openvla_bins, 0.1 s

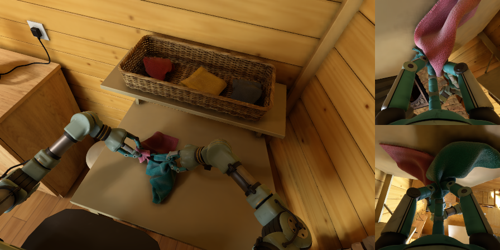R -62 136 865, -70 19 69, -56 46 -69, 3, tips 0 -6 147, 11 8 147, -5 8 148. L -190 109 895, 74 49 45, 26 -84 48, 5, tips 0 6 147, 11 -8 147, 2 -12 144. Base. Camera 874, 7 -61 -79

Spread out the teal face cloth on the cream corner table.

126 127 127 120 127 137 93 128 128 128 128 128 128 128 128 128 125 127 127 127 129 128 89 128 128 128 128 128 128 128 128 128 128 128 128
